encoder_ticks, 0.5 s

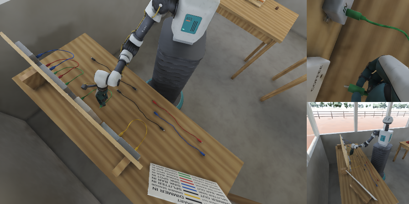R joints 18 27 87 23 -86 132, 529 -421 85, 66 38 -65, -35 -62 -70, 3, tips 18 34 106, 19 58 108, 7 45 64, -10 43 56, -22 42 51. Torso joints 427. Base. Camera 812 -128 1009, -39 2 -92, -20 97 11
2254,2357,3034,2309,1066,3554,3,18,34,106,19,58,108,7,45,64,-10,43,56,-22,42,51,427,0,0,2048

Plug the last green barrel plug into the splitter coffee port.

2339,2336,2917,2284,1082,3533,0,19,36,105,19,53,106,7,44,63,-11,42,56,-21,41,51,427,0,0,2048
